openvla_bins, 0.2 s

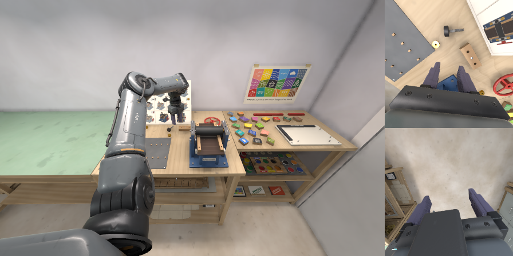R 298 504 -105, 0 80 60, 12 59 -80, 94. L -103 -45 880, 0 81 59, 72 -41 56, 42. Base. Head 83 36. Camera 602, 0 -80 -59

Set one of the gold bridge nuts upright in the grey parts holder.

128 128 128 128 128 128 255 101 148 140 129 113 116 115 128 128 128 128 128
